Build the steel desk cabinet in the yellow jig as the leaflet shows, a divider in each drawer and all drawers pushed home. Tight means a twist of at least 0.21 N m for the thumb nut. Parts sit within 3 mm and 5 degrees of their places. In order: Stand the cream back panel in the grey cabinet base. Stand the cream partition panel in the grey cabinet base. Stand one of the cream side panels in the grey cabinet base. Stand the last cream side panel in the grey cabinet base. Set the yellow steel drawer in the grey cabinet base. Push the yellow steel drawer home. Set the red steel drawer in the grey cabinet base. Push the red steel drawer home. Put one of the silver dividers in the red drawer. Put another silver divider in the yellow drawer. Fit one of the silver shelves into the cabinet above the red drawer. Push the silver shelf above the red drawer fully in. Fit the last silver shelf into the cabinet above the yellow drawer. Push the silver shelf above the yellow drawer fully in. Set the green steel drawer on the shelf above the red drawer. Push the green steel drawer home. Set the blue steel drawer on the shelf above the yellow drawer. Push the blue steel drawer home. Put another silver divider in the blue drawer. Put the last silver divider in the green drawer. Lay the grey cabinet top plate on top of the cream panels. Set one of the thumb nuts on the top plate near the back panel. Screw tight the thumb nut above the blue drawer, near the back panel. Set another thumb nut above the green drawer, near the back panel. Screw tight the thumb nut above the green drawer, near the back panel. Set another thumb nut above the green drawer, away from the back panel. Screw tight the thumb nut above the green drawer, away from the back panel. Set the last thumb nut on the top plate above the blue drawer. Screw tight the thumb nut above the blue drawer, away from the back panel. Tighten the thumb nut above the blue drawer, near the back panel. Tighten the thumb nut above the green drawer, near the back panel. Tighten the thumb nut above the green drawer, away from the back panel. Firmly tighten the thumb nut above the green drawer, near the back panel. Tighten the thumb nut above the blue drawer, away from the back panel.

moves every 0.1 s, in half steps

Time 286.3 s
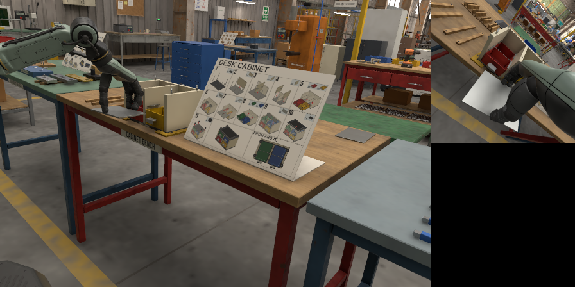C520 R420568516500600496564503577082t519506649i527604650m505608650r484600645e325532469

R509430527504544501500
R514432532504548499500
R519436535504550499500
R523444536504550499500
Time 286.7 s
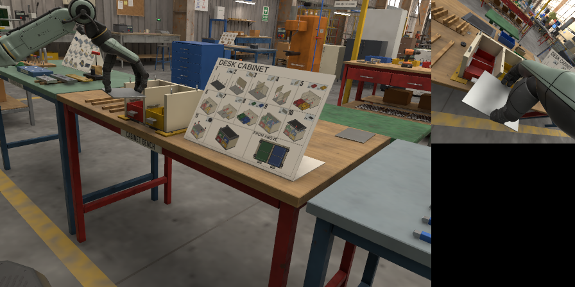C520 R423553523499600500588501548082t519506649i527604650m505608650r484600645e328531472

R528452537502550500500
R530456541502550498500
R533462543502550498500
R535468542500550498500
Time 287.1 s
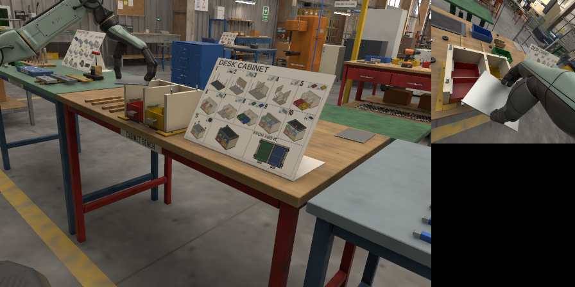C520 R431544532500600501599500511082t519506649i527604650m505608650r484600645e337529481

R537474544500550498500
R539478545500550500500
R541482545500550500500
R543488545498550498500
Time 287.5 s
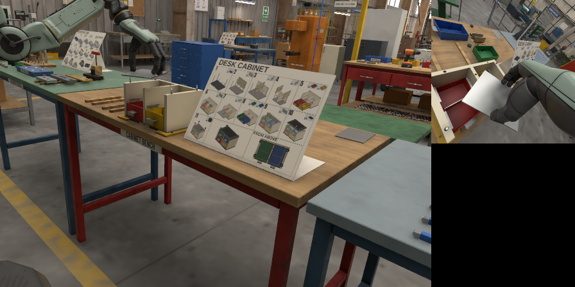C520 R440540542500600501596500471082t519506649i527604650m505608650r484600645e348522494

R543494545498548498500
R541500545498546498500
R536512540498542498500
R531522535500536498500
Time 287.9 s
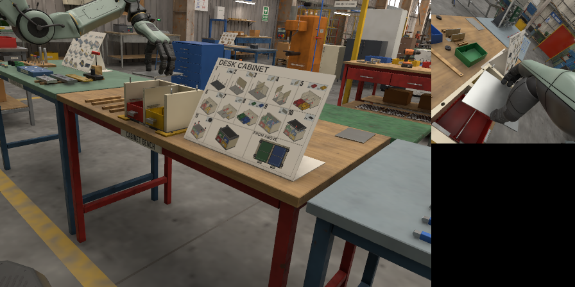C520 R449542551501600499580498440082t519506649i527604650m505608650r484600645e359510509

R526530528500528498500
R515538515500516498500
R505542505
R500534500502502500500
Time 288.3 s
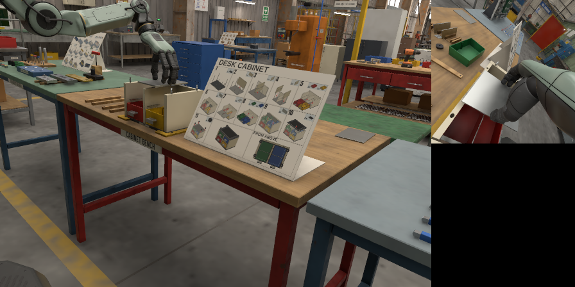C520 R452550554501600498573498432082t519506649i527604650m505608650r484600645e364504514

R498518498
R500506498
hold
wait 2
Rt501522500i500490501m500494500r500504500
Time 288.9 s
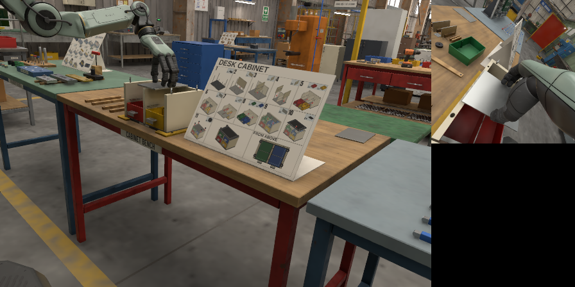C520 R451552554501600499573498431082t519506649i527604650m505608650r484600645e363505514

Rt501503502i500501502m500505501r500513501
Rt500486500i500514501m500514500r500521500
Rt500479498i500517499m500516500
Rt500478496i500516497m500511499r500512499
